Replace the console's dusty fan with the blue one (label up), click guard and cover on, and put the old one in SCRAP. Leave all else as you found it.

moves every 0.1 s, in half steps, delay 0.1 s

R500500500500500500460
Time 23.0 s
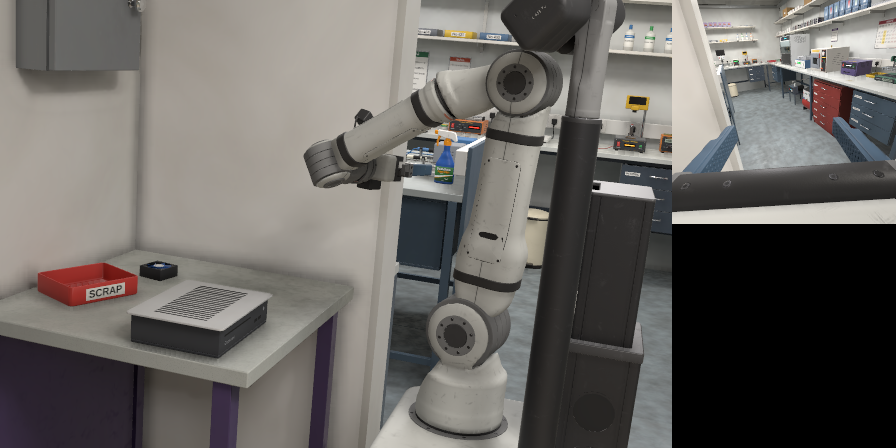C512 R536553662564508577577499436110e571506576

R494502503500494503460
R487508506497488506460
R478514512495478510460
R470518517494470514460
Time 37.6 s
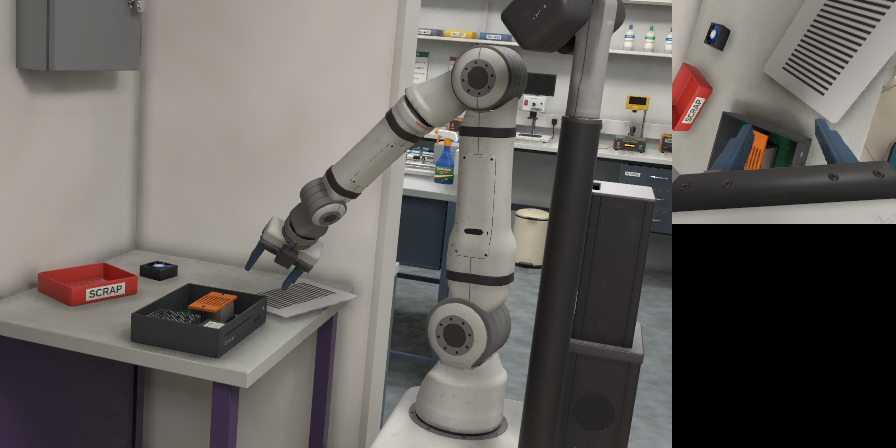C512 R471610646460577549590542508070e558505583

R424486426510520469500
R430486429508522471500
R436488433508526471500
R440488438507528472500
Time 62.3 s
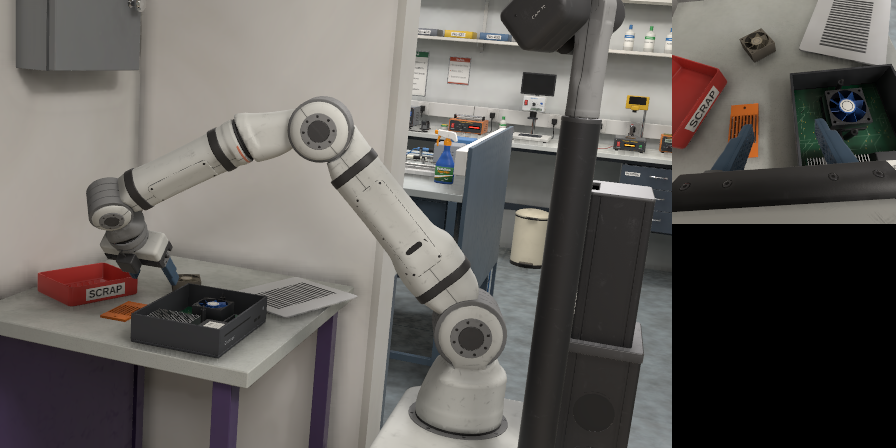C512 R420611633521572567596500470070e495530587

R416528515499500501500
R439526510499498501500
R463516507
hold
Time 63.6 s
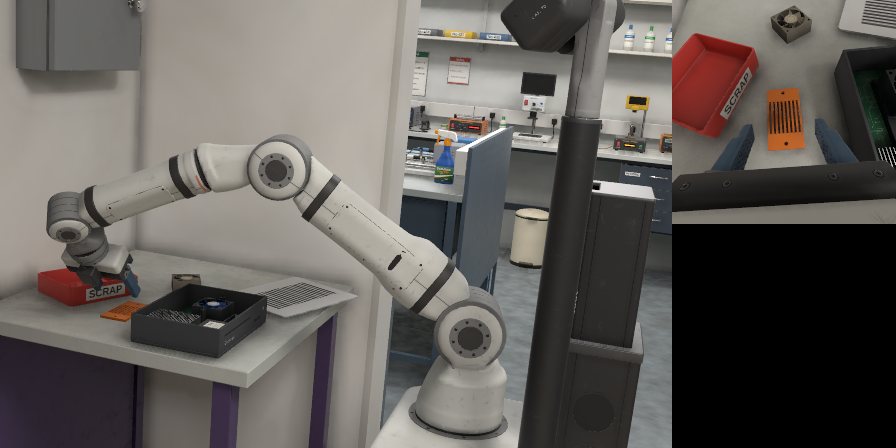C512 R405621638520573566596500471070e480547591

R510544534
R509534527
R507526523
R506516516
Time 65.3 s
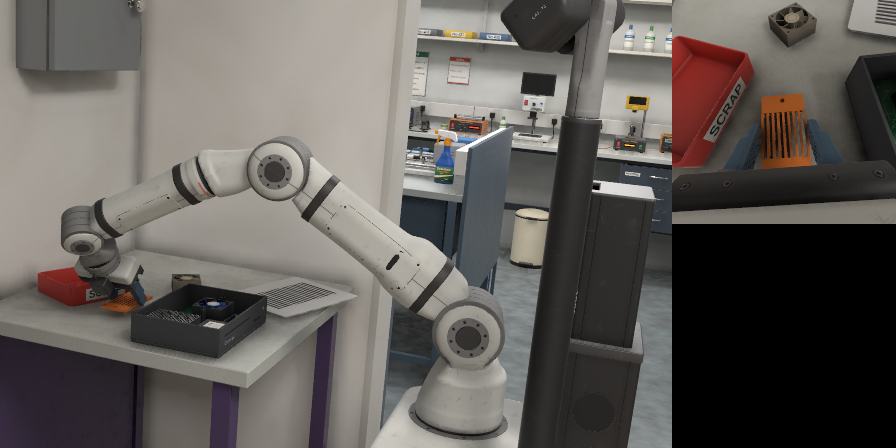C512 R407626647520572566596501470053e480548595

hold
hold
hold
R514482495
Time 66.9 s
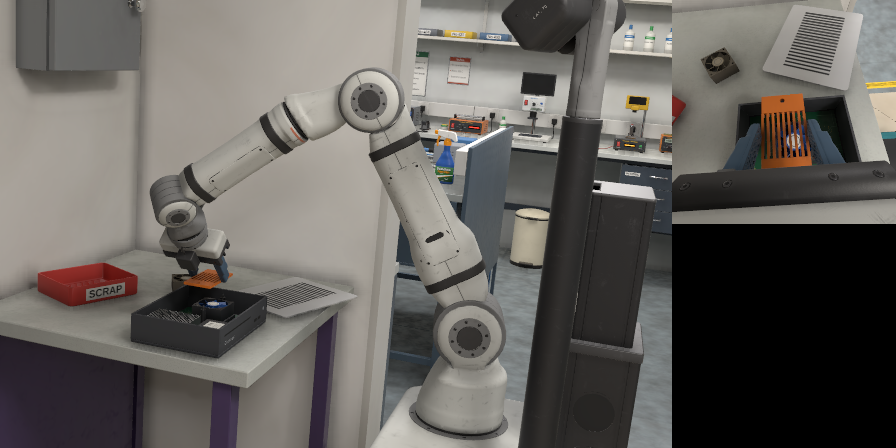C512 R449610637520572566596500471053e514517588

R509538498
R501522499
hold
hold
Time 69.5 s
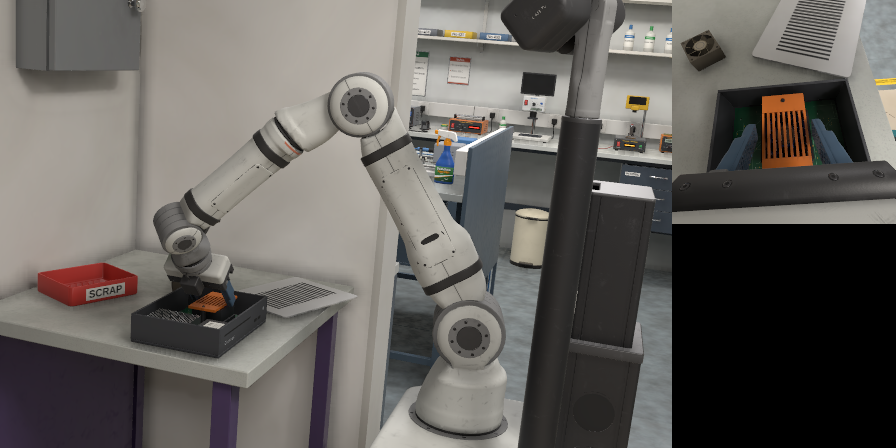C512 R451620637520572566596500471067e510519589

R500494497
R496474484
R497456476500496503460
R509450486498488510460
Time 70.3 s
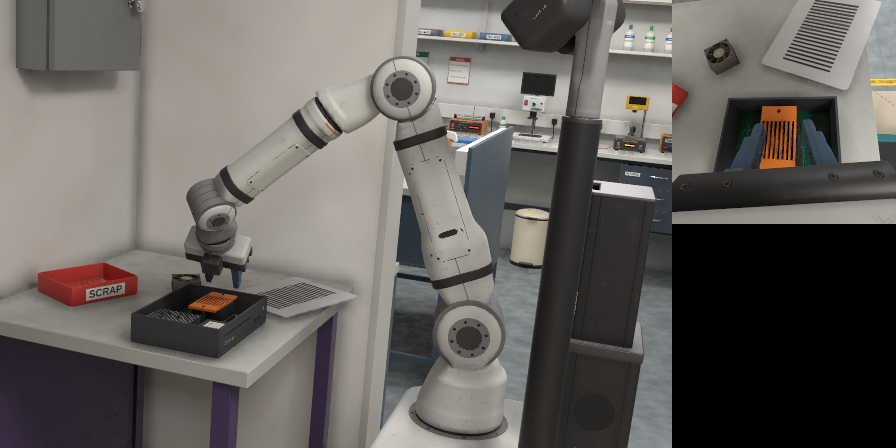C512 R456611637501576565598511485038e526512587

R561504555490474528500
R565504557489478529500
R568502560487480531500
R572504564487482533500
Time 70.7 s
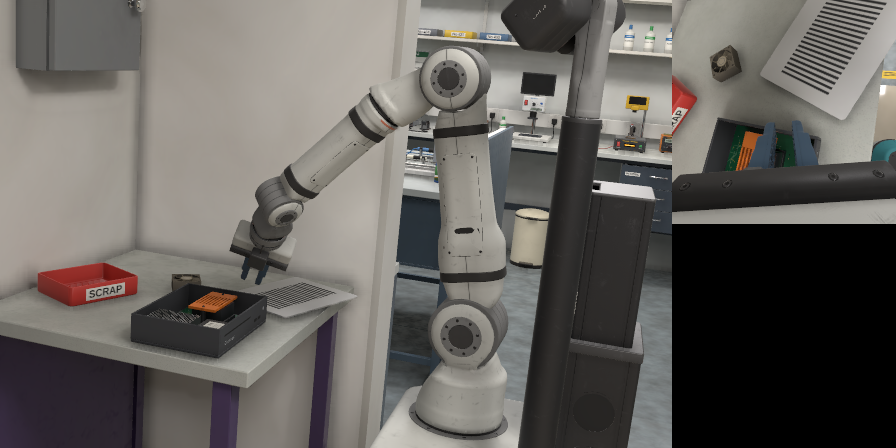C512 R468612649475578557595530500018e546506588

R576502566487486533500
R581506564484488530500
R581504567484490530500
R581502567483490532500
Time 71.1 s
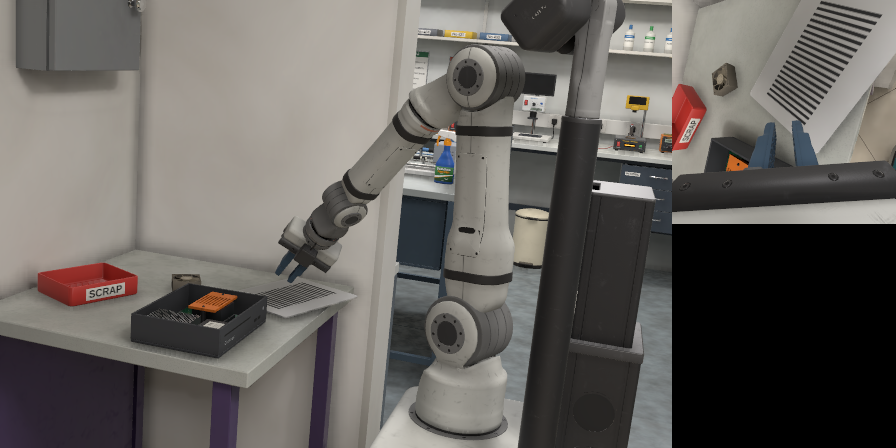C512 R484613662452575546586552505018e557505586

R578500567482490533500
R576502563482490533500
R574502560480490532500
R567502555482488530500
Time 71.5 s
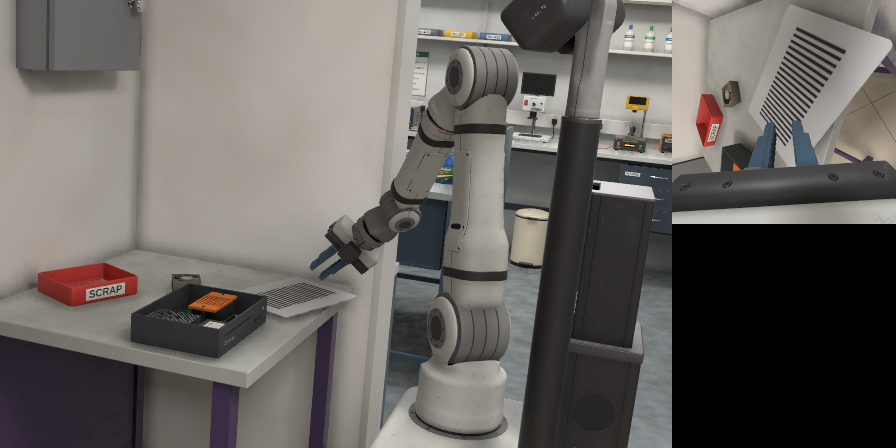C512 R499613675433566532571571503018e557506593

R563500551483484529500
R559500547484482530500
R556498544484480530500
R552498542487478531500
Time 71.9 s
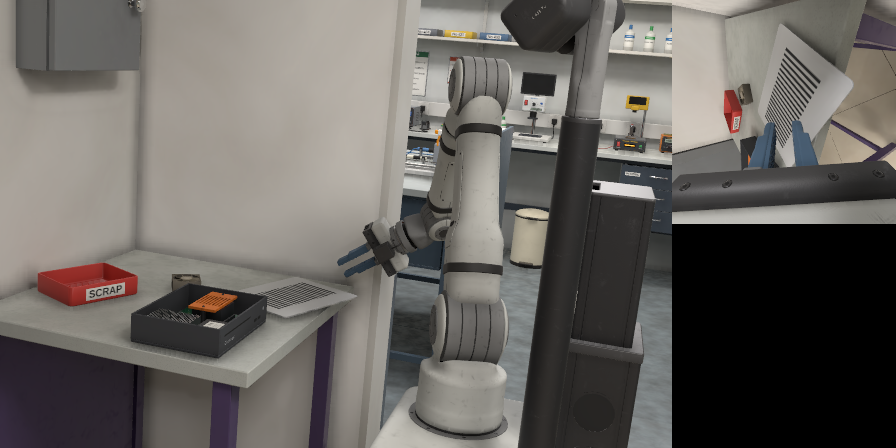C512 R512613685417553517554584500018e560510613

R551498540490476528500
R548498535493476525500
R540498529493478522500
R529498520495482515500
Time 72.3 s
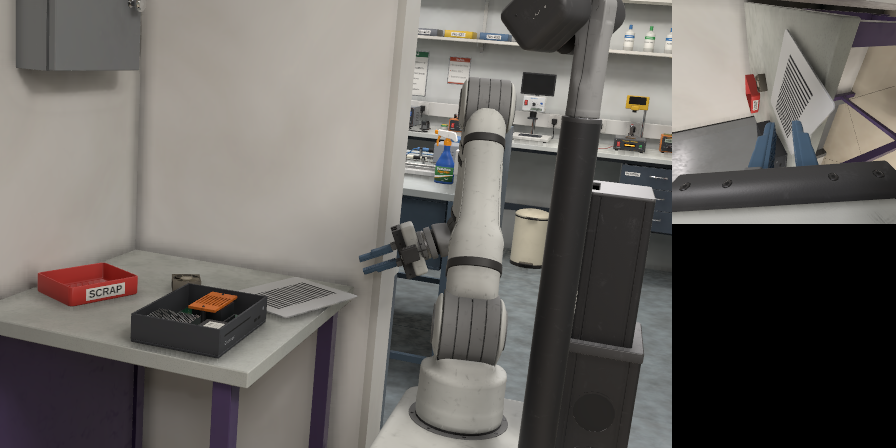C512 R522612693407537499537593502018e568519632

R519500515497488511500
hold
R504500502
hold
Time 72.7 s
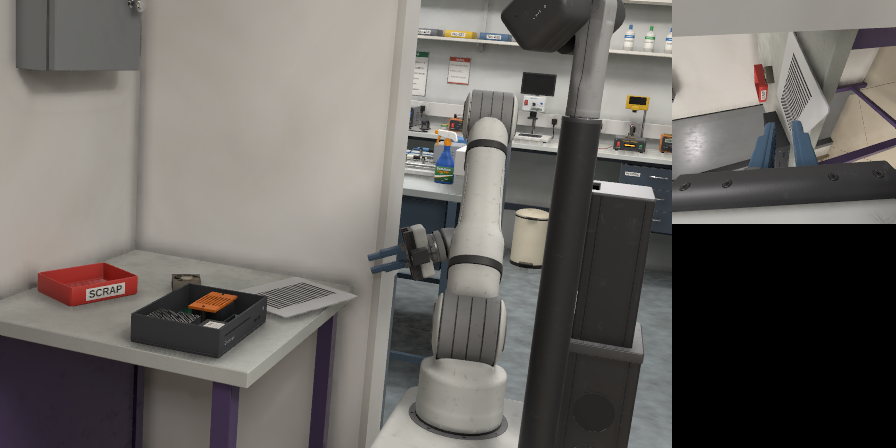C512 R525612696405530491530595502018e571524640

hold
R499504501
R497518500500500508500
R497536500498500515500
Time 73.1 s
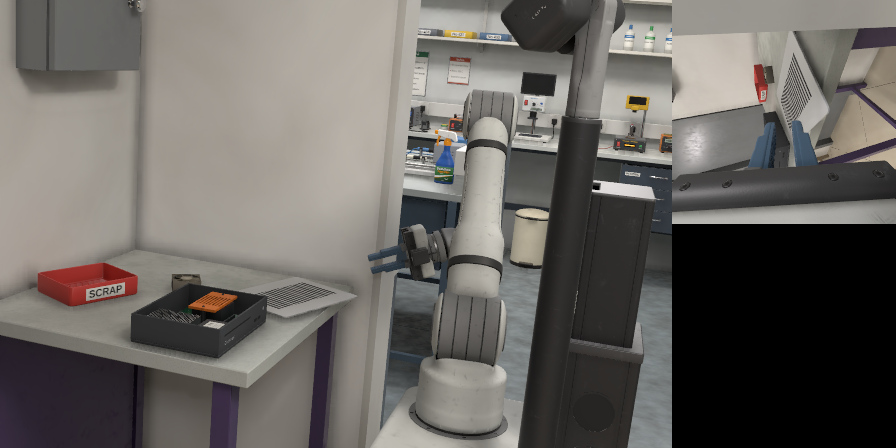C512 R525612696405530492530595503018e571524640

R497556500496500522500
R496562501497500527500
R494564500499500528500
R492558500499500525500
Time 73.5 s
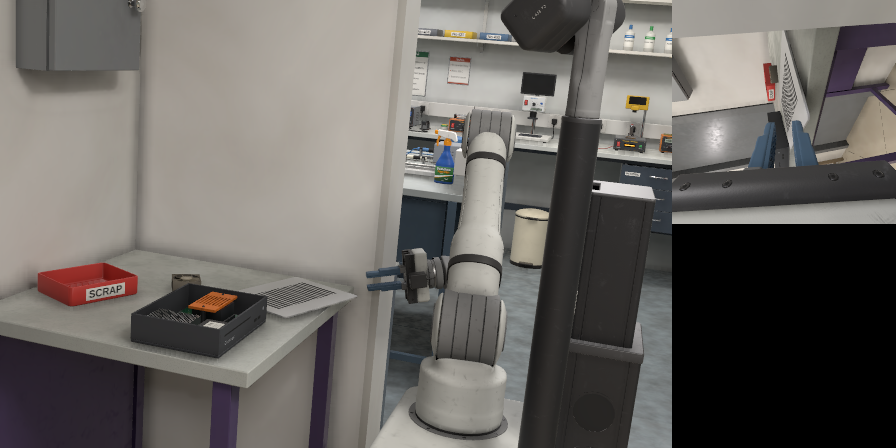C512 R524623696401514491514599501018e574534651

R482540498499500517500
R473522497500500508500
R468508497500500503500
R470502497
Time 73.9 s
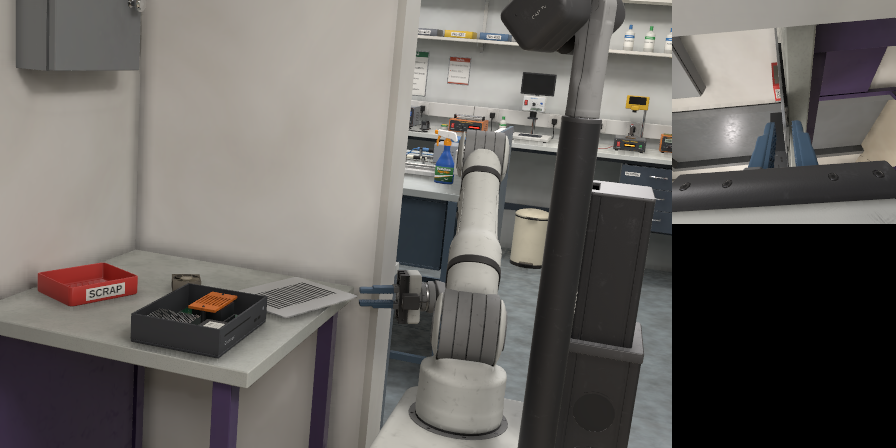C512 R520631695400504491504600501018e574545661

R482500498
hold
hold
R501500501500500500482
hold
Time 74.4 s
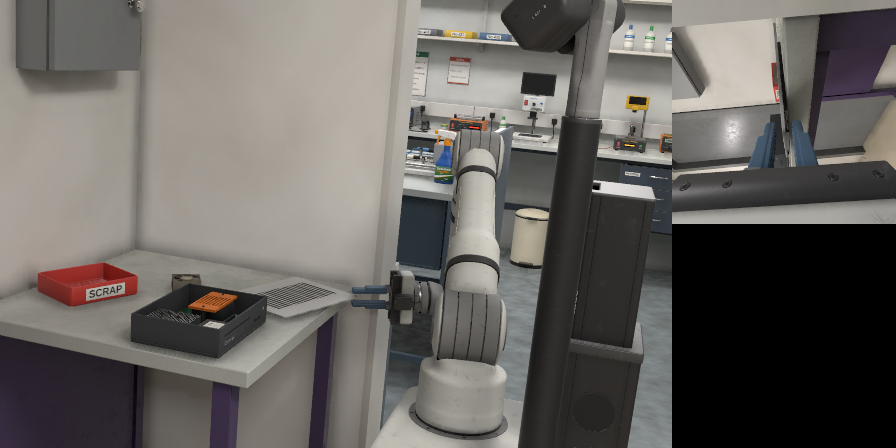C512 R517631695400503491503600500018e571545661

R500500500
hold
hold
hold
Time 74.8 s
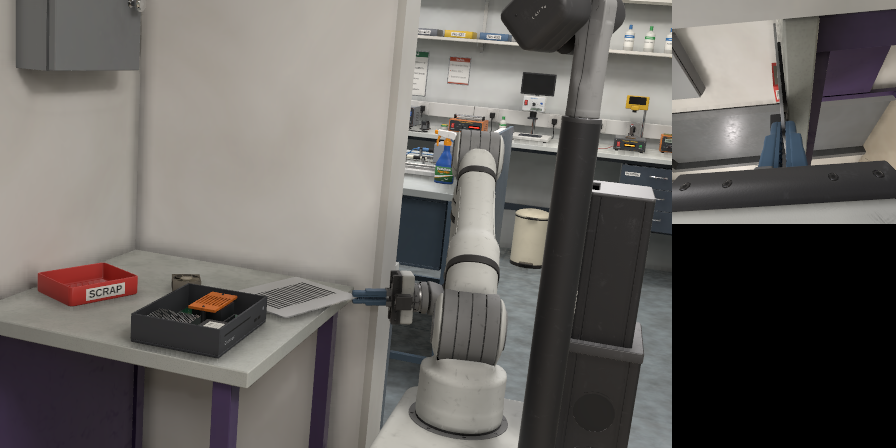C512 R517631695400503491503600500004e571545661

R500498500
R500486500500500500500
R500472500501500501500
R500460500500500503500
R500458500500500506500
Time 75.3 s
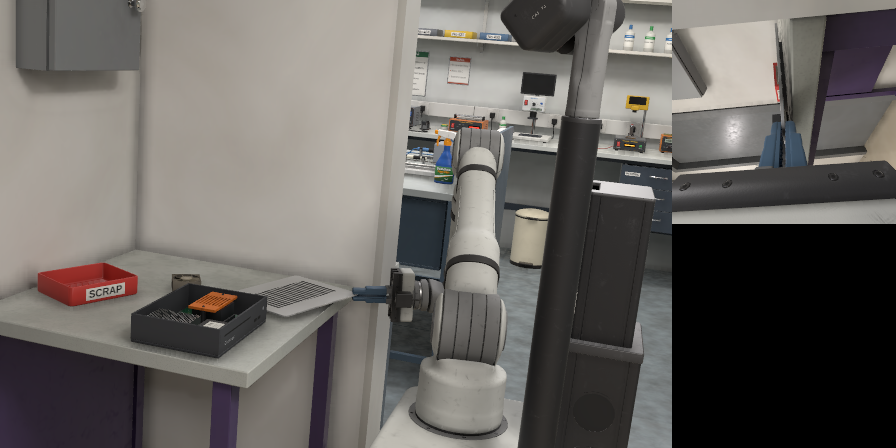C512 R517628695400503491503600500003e571543660

R500462500
R500470500500500506500
R500482500
hold
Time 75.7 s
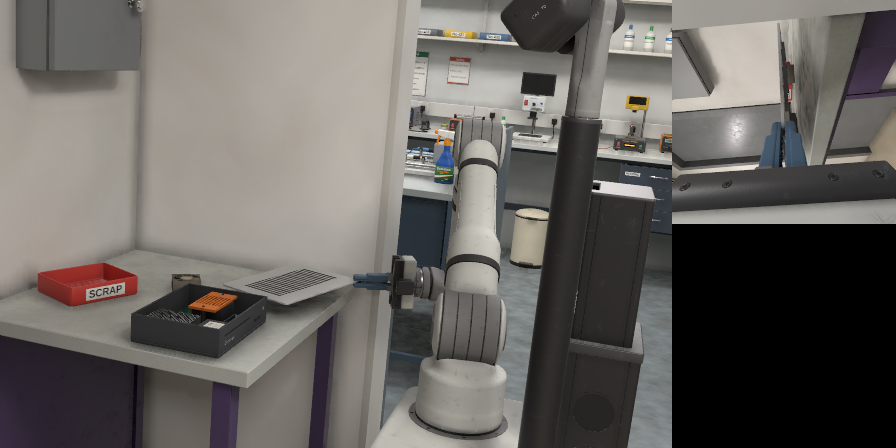C512 R517621695400501491501600500003e571539656

hold
hold
R500476500500500503500
R500450500
R501426499
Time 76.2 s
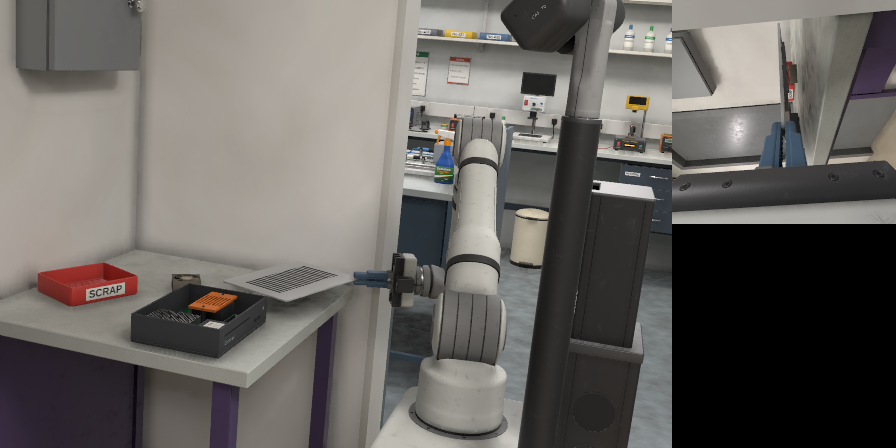C512 R517619695400500491500600500003e571538655

R499418496
R490426474500496503500
R480440448500492503500
R471466424499488501500
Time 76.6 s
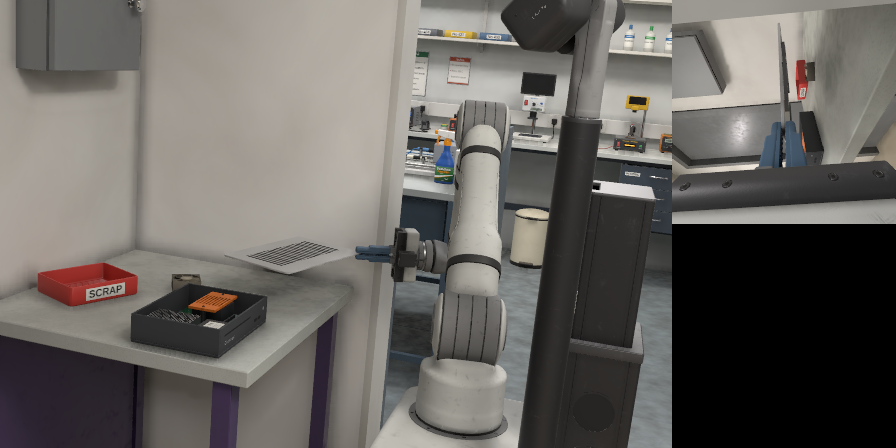C512 R517604693400500490500600500003e569528646

R466486412499486501500
R457498406500486503500
R453498407500486503500
R444498413500484503500
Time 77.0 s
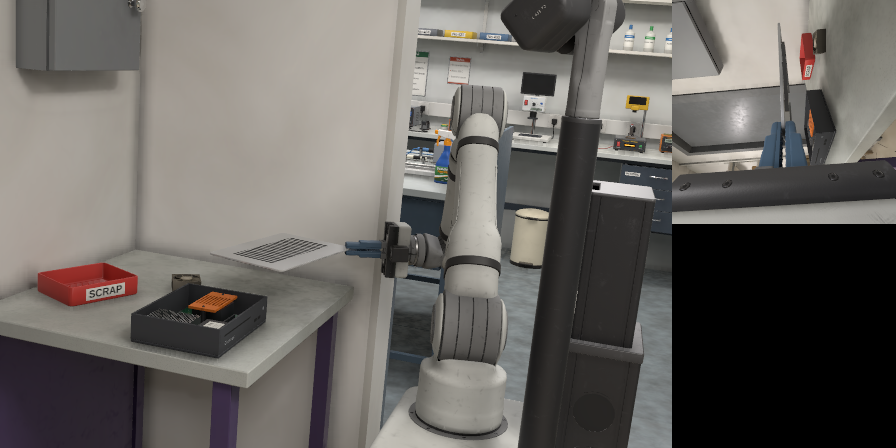C512 R510600677402500482500600500003e565522637

R437500419499482501500
R428500427499480501500
R422498433500480503500
R418498440500480503500
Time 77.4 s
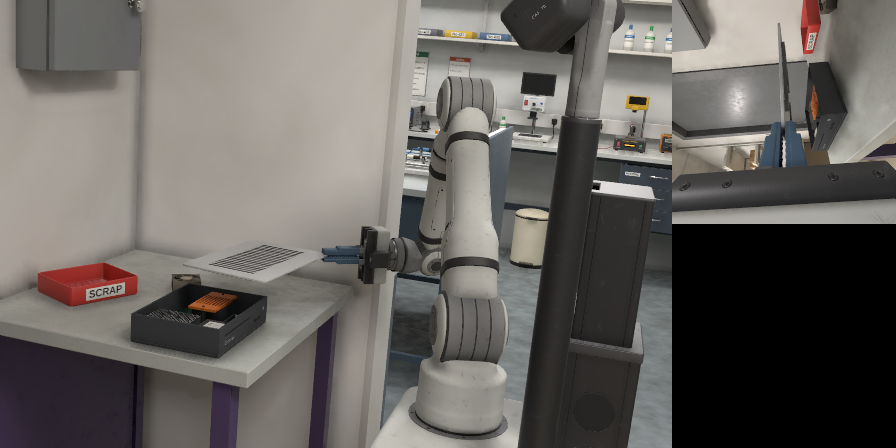C512 R497600660405500470500600500003e557519632

R416500447499482501500
R420502451499482501500
R431508457500484503500
R454522474500490503500
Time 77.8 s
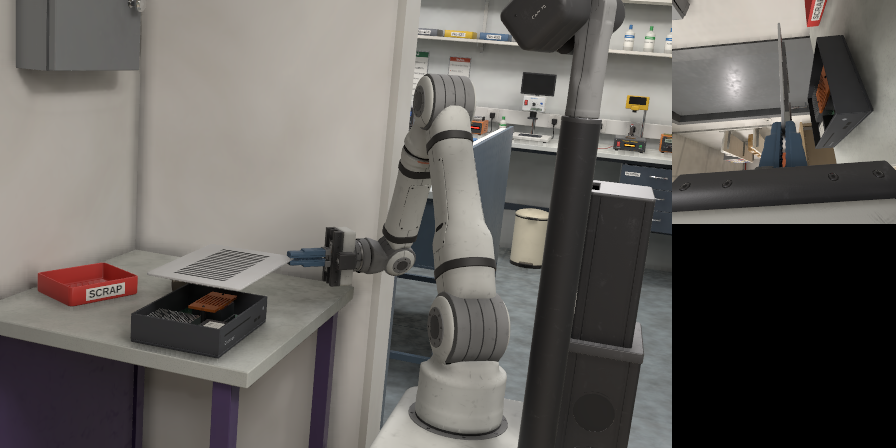C512 R481600648409500458500600500003e547519630

R478530488
R493522498
hold
R500500500
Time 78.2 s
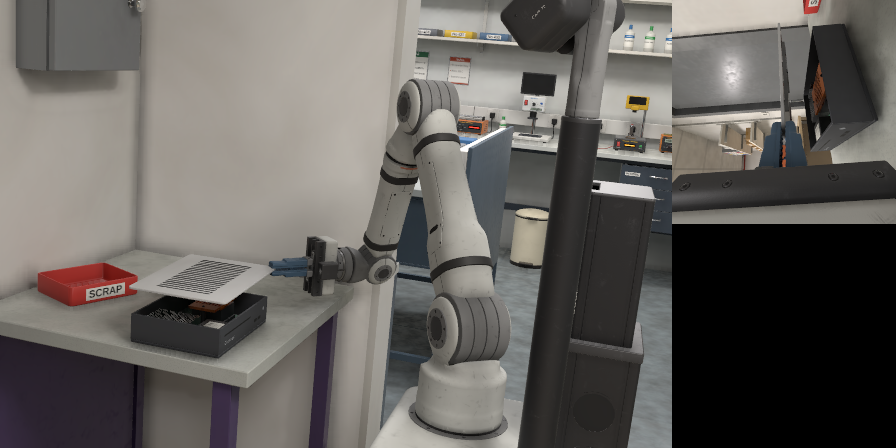C512 R475605644411499454499600500003e542522634

hold
hold
R500516500500498497500
R499534499500498494500
R499542499503500494500
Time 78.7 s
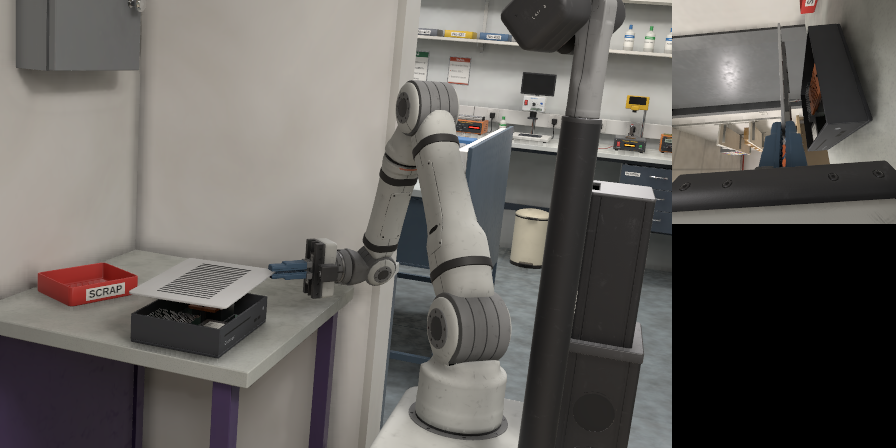C512 R475607644412501453501600501003e542522634

R499536499503502494515
R500522500
hold
hold
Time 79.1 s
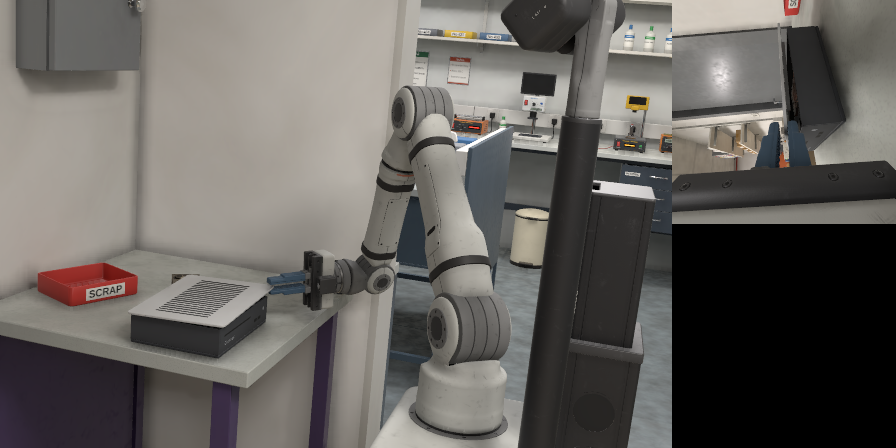C512 R474613644411505454505600502013e540525638

R501500499
R501506499501500499500
R500512500
R501516501
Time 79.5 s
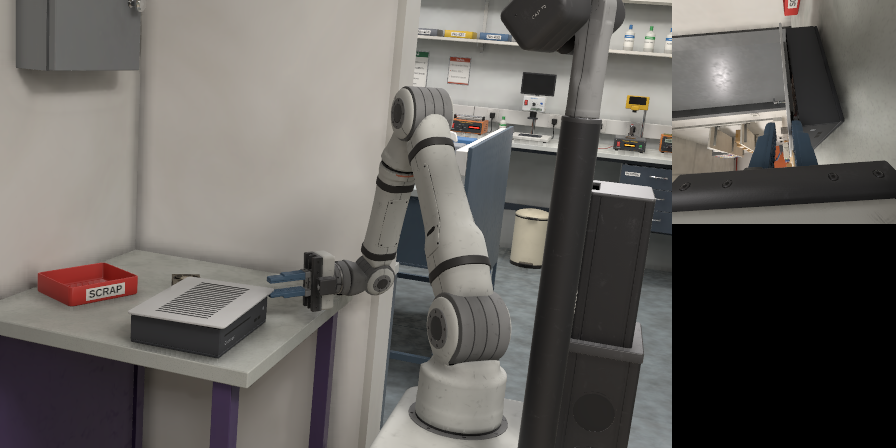C512 R475614644411505454505600503017e540525638

R501520501500500497500
R501520501500500494500
hold
hold
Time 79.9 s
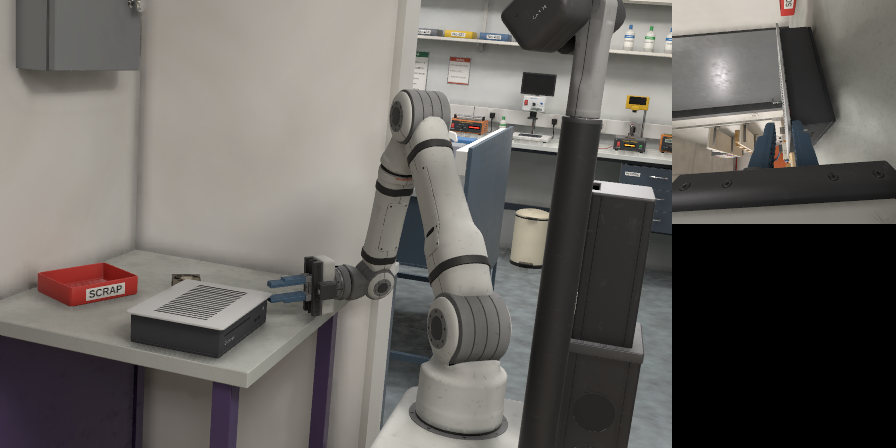C512 R475617644411506454505600502018e539527640

hold
hold
R517500509
R535496517
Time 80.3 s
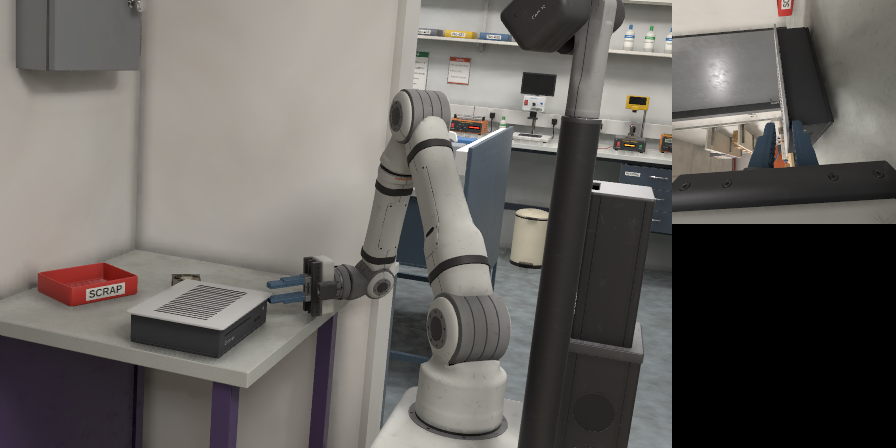C512 R475617644412507454506600503018e539526640

R533482518
R517466509501500499482
R497452497
R485448489503500497500
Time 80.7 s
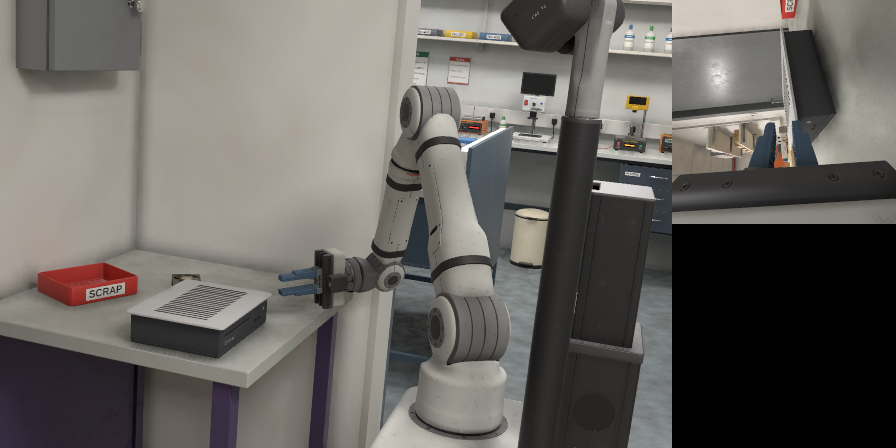C512 R480612647411507454507600503013e544524638

R466464480512500489500
R449486471521502481500
R441500465527504476500
R441504465527504476500
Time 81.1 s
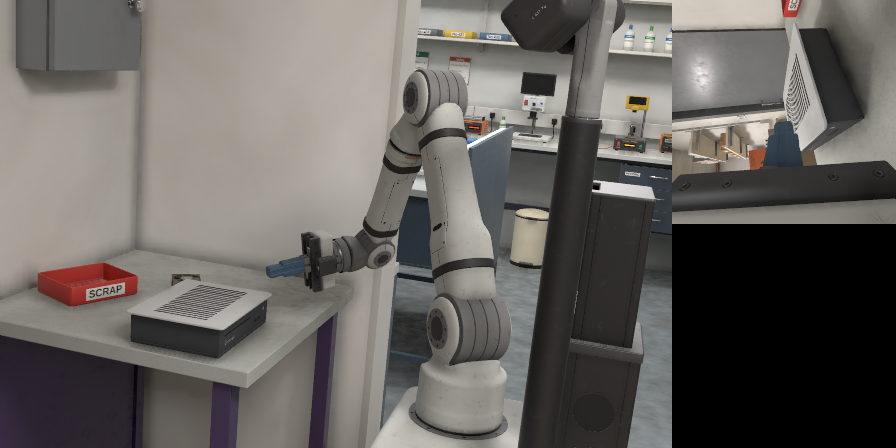C512 R472606643412520456515598513000e544517626

R444504465528504474500
R442504466528506474500
R441502465529506476500
R442502466529504476500
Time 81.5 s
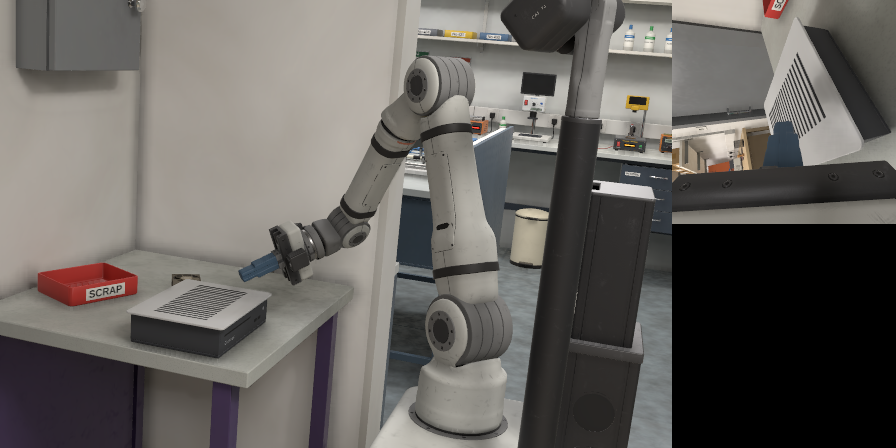C512 R460607635417543465533589531000e543511610

R442504466528504474500
R443504468525504474500
R448504469525504477500
R454504474522504480500
